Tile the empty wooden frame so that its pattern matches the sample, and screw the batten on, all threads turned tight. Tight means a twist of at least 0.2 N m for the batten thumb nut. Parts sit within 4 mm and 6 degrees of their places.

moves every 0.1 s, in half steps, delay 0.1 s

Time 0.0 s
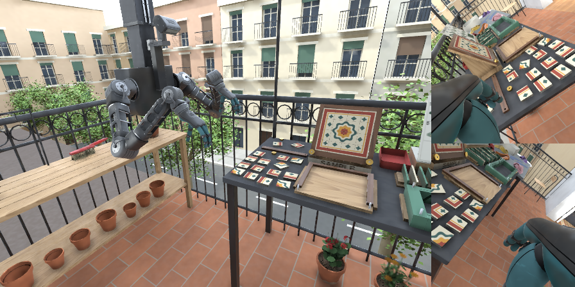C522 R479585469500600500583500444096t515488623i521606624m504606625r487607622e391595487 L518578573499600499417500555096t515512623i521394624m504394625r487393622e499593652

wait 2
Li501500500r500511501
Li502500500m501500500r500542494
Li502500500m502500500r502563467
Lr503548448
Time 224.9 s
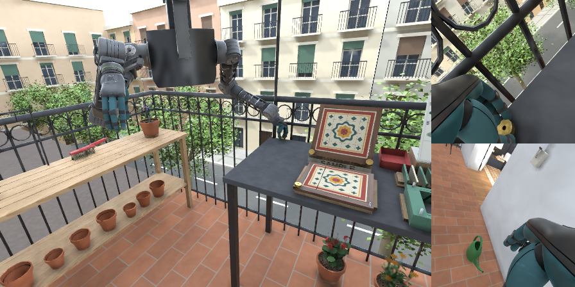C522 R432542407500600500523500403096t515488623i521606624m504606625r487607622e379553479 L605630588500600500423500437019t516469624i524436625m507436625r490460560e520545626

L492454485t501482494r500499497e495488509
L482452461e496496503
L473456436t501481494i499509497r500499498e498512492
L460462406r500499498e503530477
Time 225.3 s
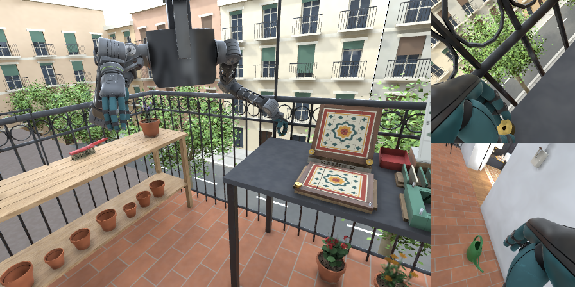C522 R432542407500600500523500403096t515488623i521606624m504606625r487607622e379553479 L602621581500600500423500437019t516469624i524436625m506436625r490459557e520544626

L451468389e509542466
L453476393e520544463
L463484409e546526475
L473492436e556510489
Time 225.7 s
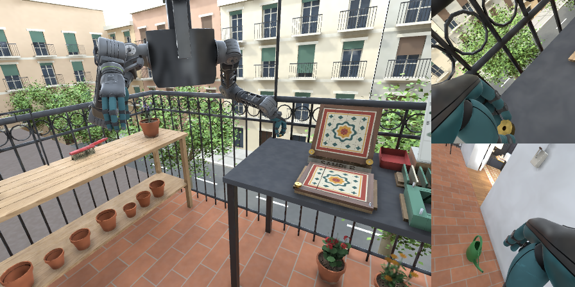C522 R432542407500600500523500403096t515488623i521606624m504606625r487607622e379553479 L592615560500600500423500437019t516470624i524436625m506436625r490458556e524552620

L483494459e541504492
L491498479
hold
hold
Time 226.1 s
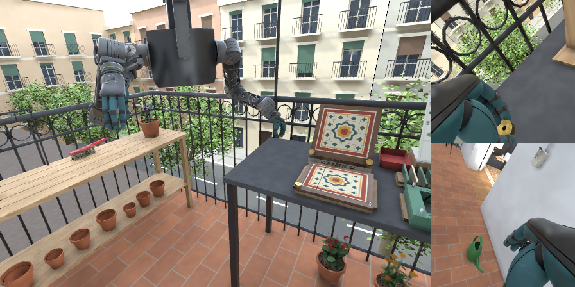C522 R432542407500600500523500403096t515488623i521606624m504606625r487607622e379553479 L590615554500600500423500437019t516470624i524436625m506436625r490458556e529552619

hold
B500500499
B500500494
B500500483
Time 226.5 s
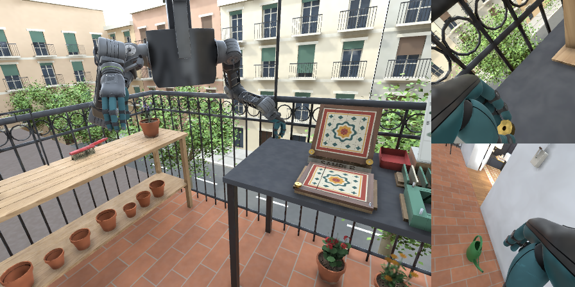C522 R431542407500600500522500402096t515488623i521606624m504606625r487607622e379553480 L590615553500600500422500437019t516470624i524436625m506436625r490458556e530552618

B500501470
B500501457
B500500446
B501500437
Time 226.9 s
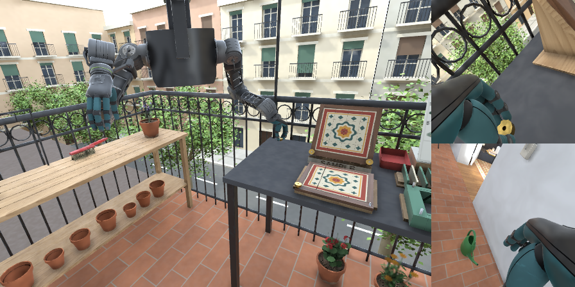C522 R415542411500600500511500401096t515488623i521606624m504606625r487607622e371553490 L589615539500600500416500446019t516470624i524436625m506436625r490458556e536552610

B500500430
B500500425
B500500421
B500500419
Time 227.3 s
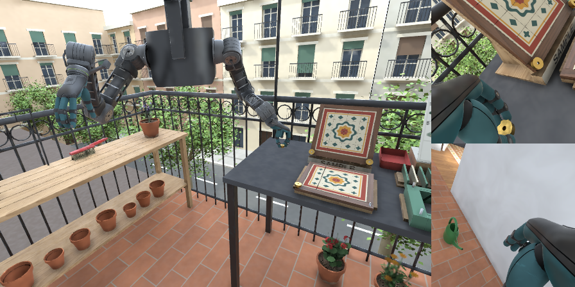C522 R385542424500600500490500401096t515488623i521606624m504606625r487607622e359553510 L582615512500600500406500465019t516470624i524436625m506436625r490458556e546552593

B500500419
B500500423
B500500428
B500500435
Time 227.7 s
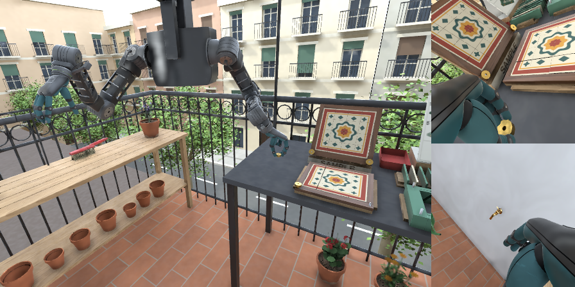C522 R355542447500600500466500406096t515488623i521606624m504606625r487607622e351553533 L568615483500600500401500489019t516470624i524436625m506436625r490458556e552552573

B500500443
B500500454
B500500466
B500500478
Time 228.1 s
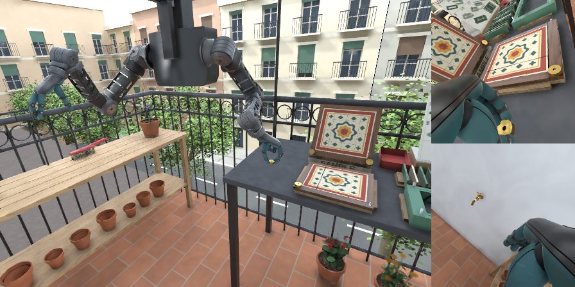C522 R342542460500600500454500411096t515488623i521606624m504606625r487607622e349553549 L558615470500600500400500502019t516470624i524436625m506436625r490458556e553552560

hold
hold
hold
hold
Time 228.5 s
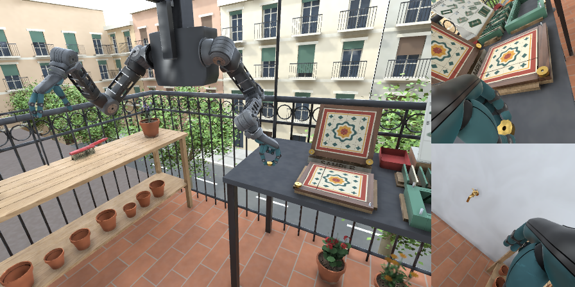C522 R341542461500600500454500411096t515488623i521606624m504606625r487607622e349553551 L557615470500600500400500502019t516470624i524436625m506436625r490458556e553552558

hold
L517492486500496500500
L539482469500492500500
L565468447500488500500e518514453
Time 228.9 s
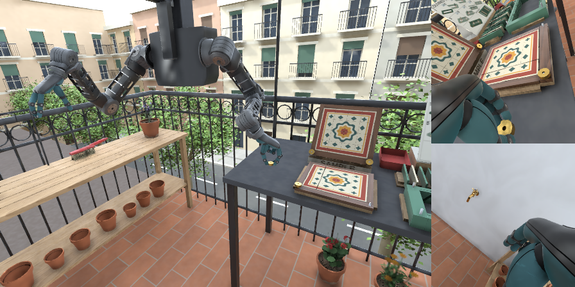C522 R341542461500600500454500411096t515488623i521606624m504606625r487607622e349553551 L562612466500600500400500499019t516470624i524436625m506436625r490458556e554554556

L584458432500486500500e526516435
L595452424500484500500e531516421
L596452422500482500500e530512414
L596452422500482500500e532504411
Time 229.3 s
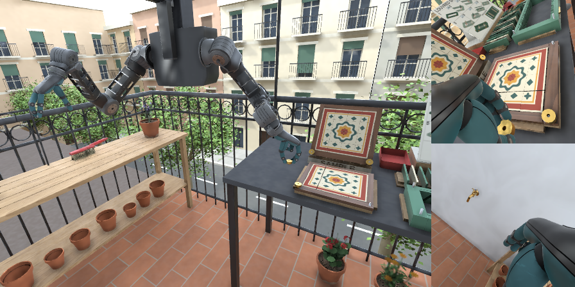C522 R341542461500600500454500411096t515488623i521606624m504606625r487607622e349553551 L579604452499600500401499488019t516470624i524436625m506436625r490458556e560557541

L596452422499482497500e531496408
L598452423499482497500e532490406
L595452424500482500500e532482403
L595452424500482500500e531474401
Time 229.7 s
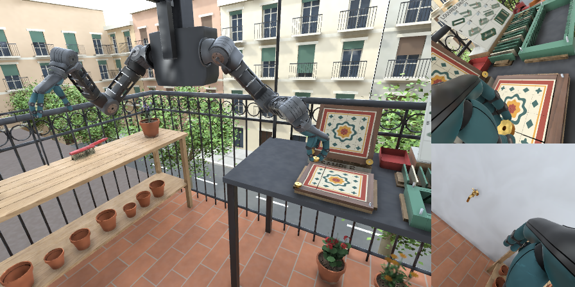C522 R341542461500600500454500411096t515488623i521606624m504606625r487607622e349553551 L599595436499600500403499476019t516470624i524436625m506436625r490458556e566555521

L596452422499482497500e527464399
L596454422499482497500e526454396
L594454423498484499500e522444396
L584458432498486499500e515442404
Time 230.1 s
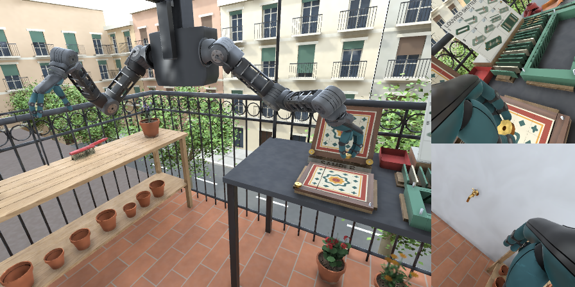C522 R341542461500600500454500411096t515488623i521606624m504606625r487607622e349553551 L619585420499600500407499463019t516470624i524436625m506436625r490458556e572546499

L570464442499488497500e509442416
L550476461501490498500
L532486474499494497500
L516496488
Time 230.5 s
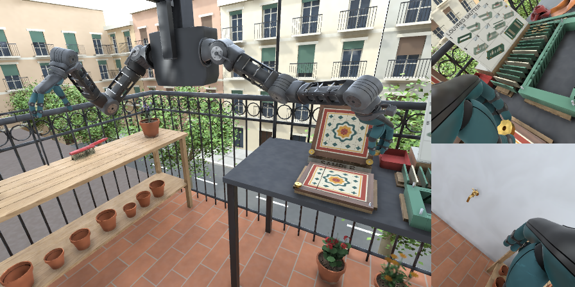C522 R341542461500600500454500411096t515488623i521606624m504606625r487607622e349553551 L630579411499600500410499456019t516470624i524436625m506436625r490458556e573536485

hold
hold
hold
R500502500 L500502500
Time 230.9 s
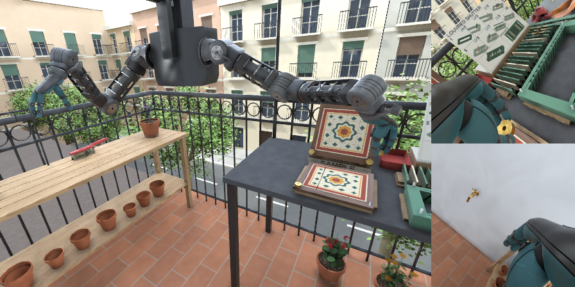C522 R341542461500600500454500411096t515488623i521606624m504606625r487607622e349553551 L631579411500600500410500457019t516470624i524436625m506436625r490458556e573535485

R500512500e500512500 L500512500e501510498
R500524500e500526500 L500524500e501524498
R500538500e500538500 L500538500e501536498
R500546500e501544503 L500546500e498542499
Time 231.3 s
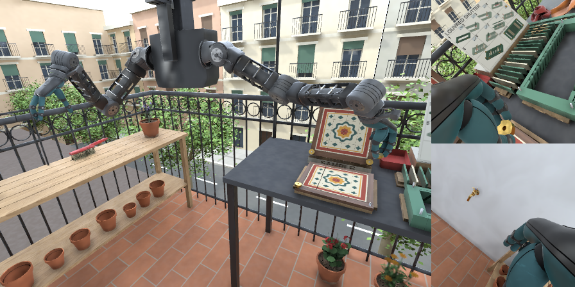C522 R341546461500600500454500411096t515488623i521606624m504606625r487607622e349557551 L631584411500600500410500457019t516470624i524436625m506436625r490458556e573539485

R500552500e502546505 L500550500e498544499
R500548500e501544503 L500546500e498542499
R500542500e500542500 L500542500e501540498
R500540500e500542500 L498542499e501542498
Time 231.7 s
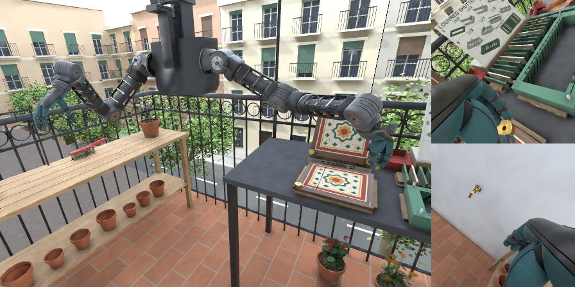C522 R341556461500600500454500411096t515488623i521606624m504606625r487607622e349567552 L631594411500600500410500457019t516470624i524436625m506436625r490458556e573548485

R500542500e500542500 L500542500e501542498
R500540500e498542499 L500540500e501542498
R500540500e498542499 L500540500e501542498
R500542500e500542500 L500540500e501542498
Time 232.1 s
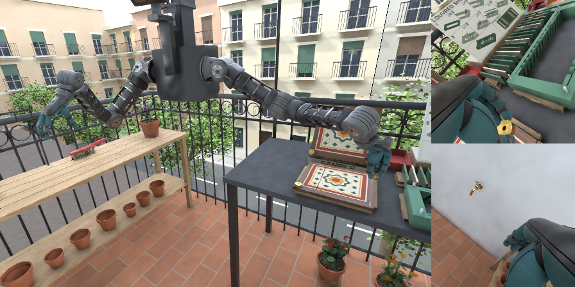C522 R341566461500600500454500411096t515488623i521606624m504606625r487607622e349575551 L631604411500600500410500457019t516470624i524436625m506436625r490458556e573557485

R500542500e500542500 L500542500e501542498
R500544500e500544500 L500544500e501542498
R500542500e500544500 L500542500e501542498
R500542500e500542500 L500542500e499542497
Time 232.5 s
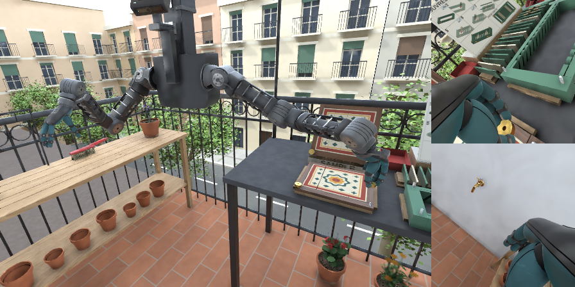C522 R341574461500600500454500411096t515488623i521606624m504606625r487607622e349584552 L631612411500600500410500457019t516470624i524436625m506436625r490458556e573566485

R500540500e500540500 L500540500e499542497
R500538500e499540497 L500538500e501540498
R500528500e498536492 L500526500e504536500
R501514498e498522492 L500514500e503524499
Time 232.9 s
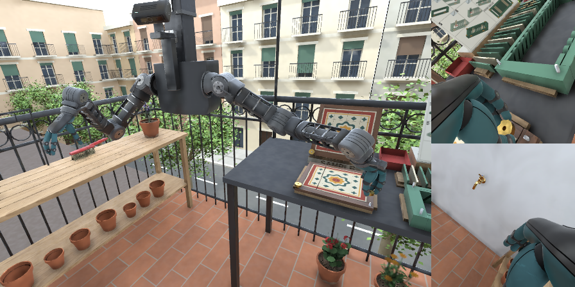C522 R341582461500600500454500411096t515488623i521606624m504606625r487607622e349592551 L631619411500600500410500457019t516470624i524436625m506436625r490458556e573574485

R501504498
hold
hold
hold
